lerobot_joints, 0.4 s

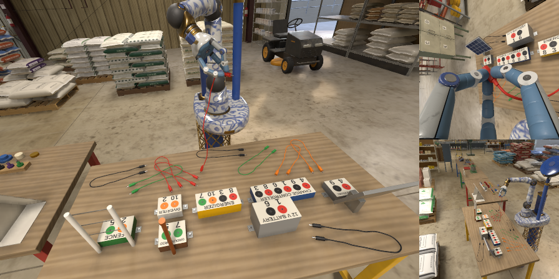R joints 16 -11 -15 108 50 70 97, 462 -38 521, 61 51 -61, -47 -39 -79, 8, tips 0 -9 144, 12 4 145, -13 4 145. Torso joints 582. Base. Camera 1083 -172 714, -80 9 -60, 15 99 -6
{"j1.pos": 15.9, "j2.pos": -11.0, "j3.pos": -14.8, "j4.pos": 107.7, "j5.pos": 49.5, "j6.pos": 69.9, "j7.pos": 97.2, "grip.pos": 5, "thumb_x.pos": 0.0, "thumb_y.pos": -9.3, "thumb_z.pos": 143.6, "index_x.pos": 12.2, "index_y.pos": 4.1, "index_z.pos": 145.0, "middle_x.pos": -12.6, "middle_y.pos": 4.3, "middle_z.pos": 145.1, "t1.pos": 581.7, "forward.pos": 0.0, "left.pos": 0.0, "turn_left.pos": 0.0}

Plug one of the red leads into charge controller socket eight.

{"j1.pos": 10.8, "j2.pos": -6.0, "j3.pos": -9.6, "j4.pos": 113.6, "j5.pos": 50.7, "j6.pos": 61.0, "j7.pos": 88.3, "grip.pos": 0, "thumb_x.pos": 0.0, "thumb_y.pos": -7.4, "thumb_z.pos": 142.9, "index_x.pos": 2.3, "index_y.pos": 2.6, "index_z.pos": 140.1, "middle_x.pos": -3.4, "middle_y.pos": 2.4, "middle_z.pos": 140.7, "t1.pos": 581.7, "forward.pos": -0.1, "left.pos": 0.0, "turn_left.pos": 0.0}
